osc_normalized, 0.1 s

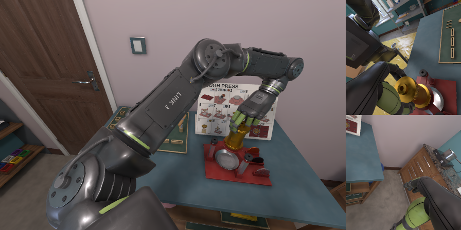R 423 -297 251, 0 0 -100, 100 0 0, 96, tips 15 -12 123, 21 106 124, 4 106 125, -13 107 122, -28 104 102. L 503 187 240, 0 0 -100, 100 -10 0, 59, tips 16 -11 124, 24 -84 126, 7 -84 125, -10 -43 56, -22 -41 51. Base. Head 51 38. Camera 78 65 574, 50 61 -62, 77 -63 0

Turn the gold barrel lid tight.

[0.000, 0.000, 0.000, 0.000, 0.000, 0.000, -1.00, 0.000, 0.000, 0.000, 0.000, 0.000, 0.000, 0.000, 0.000, 0.000, 0.000, 0.000, 0.000, 0.000, 0.000, 0.000, 0.001, 0.002, -0.001, 0.000, 0.000, 0.000, 0.08, 0.000, 0.000, 0.000, 0.000, 0.000, 0.000, 0.000, 0.000, 0.000, 0.000, 0.000, 0.000, 0.000, 0.000, 0.000, 0.000, 0.000, 0.000, 0.000, 0.000]
